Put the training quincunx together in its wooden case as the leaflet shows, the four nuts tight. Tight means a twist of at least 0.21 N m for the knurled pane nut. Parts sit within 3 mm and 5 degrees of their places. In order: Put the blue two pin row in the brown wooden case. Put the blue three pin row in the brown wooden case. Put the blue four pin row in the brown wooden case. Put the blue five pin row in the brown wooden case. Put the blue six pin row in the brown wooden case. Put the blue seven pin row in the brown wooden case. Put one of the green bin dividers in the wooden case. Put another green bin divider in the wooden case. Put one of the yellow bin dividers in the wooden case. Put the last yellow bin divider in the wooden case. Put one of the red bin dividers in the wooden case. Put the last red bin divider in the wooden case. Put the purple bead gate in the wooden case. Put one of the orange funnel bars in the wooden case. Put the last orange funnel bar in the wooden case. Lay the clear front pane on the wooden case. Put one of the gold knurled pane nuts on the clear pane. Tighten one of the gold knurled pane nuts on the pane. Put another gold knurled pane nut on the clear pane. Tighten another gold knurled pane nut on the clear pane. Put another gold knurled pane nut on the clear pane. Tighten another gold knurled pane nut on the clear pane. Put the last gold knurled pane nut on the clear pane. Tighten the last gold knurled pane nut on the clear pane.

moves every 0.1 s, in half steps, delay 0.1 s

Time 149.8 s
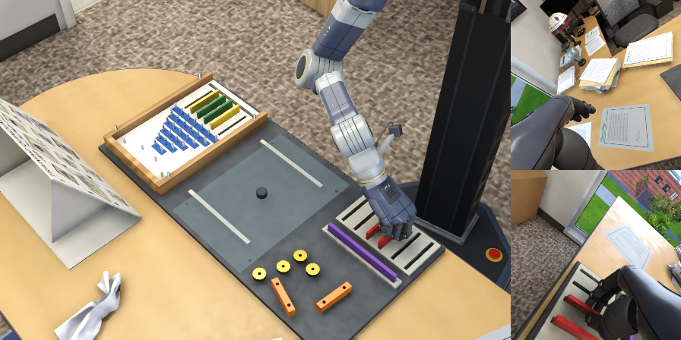C549 R561787451502600498568497426001t515537624i524554625m507554625r490540563l479539557e527757542 L624694407500600500558500582096t515512623i521394624m504394625r487393622l472396602e689702428

R497500503r500500497l500500498
Rr500500497l500500498
hold
Rr500501497l500501498
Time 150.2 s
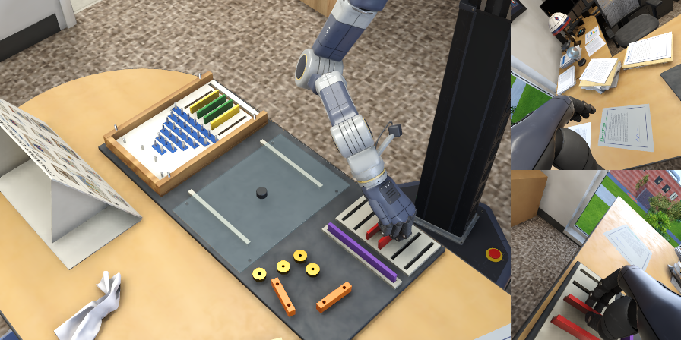C549 R561787451502600498568497426001t515538624i524554625m506554625r490540560l479539555e527757543 L625694407500600500558500582096t515512623i521394624m504394625r487393622l472396602e689702428

hold
R498494504
R498484504r500501499l500501499
R500466503
R500448503
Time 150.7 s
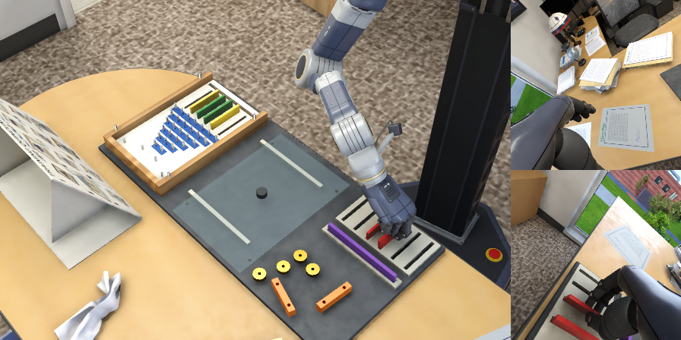C549 R560785451502600498567497426001t515537624i524554625m506554625r490541557l479540552e526757542 L624694407500600500558500582096t515512623i521394624m504394625r487393622l472396602e689702428

R496440507r499501499l500501499e468484484
R488440514e469484488
R475446526e480490505
R461460543e494498528
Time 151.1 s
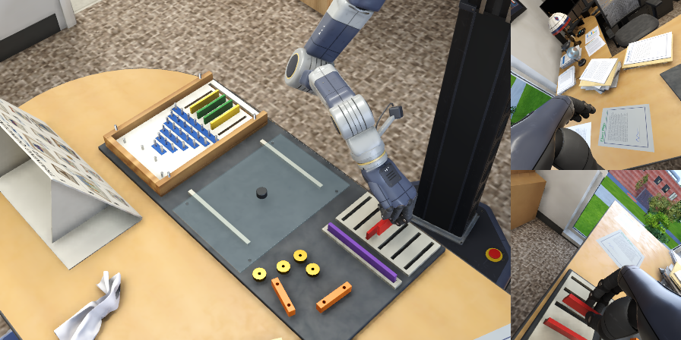C549 R559773452502600497568497426001t515537624i524554625m506553625r490542556l478542551e520754539 L624694407500600500558500582096t515512623i521394624m504394625r487393622l472396602e689702428

R442476561e507506551
R426488576500500500500e524512568
R416496586e535512572
R413498588e535508566
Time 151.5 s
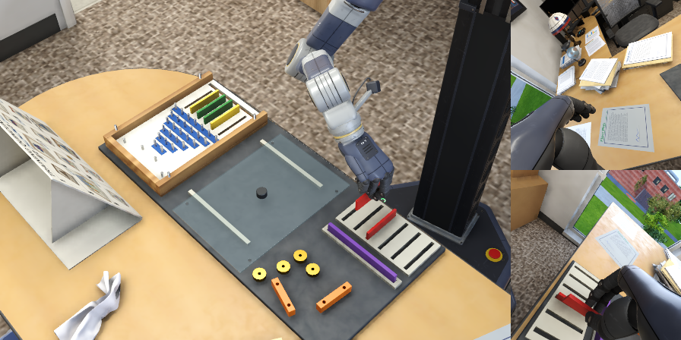C549 R547767465502600497567496426001t515537624i524554625m506553625r490542556l478542551e523755550 L624694407500600501558500582096t515512623i521394624m504394625r487393622l472396602e689703428

R412500590e530502557
R413502591e520496550
R411502593e509492547
R410502591e498486544
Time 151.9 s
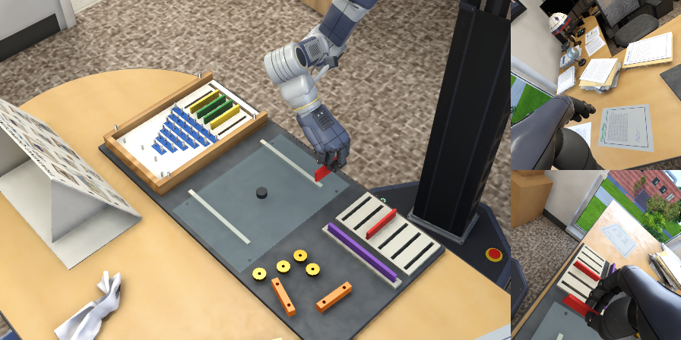C549 R530767482502600496567496426001t515537624i524554625m506553625r490542556l478542551e530756563 L624694407500600500558500582096t515512623i521394624m504394625r487393622l472396602e689703428

R409502590e490482542
R410502591e483478541
R410500591e478474540
R412500590e472468540
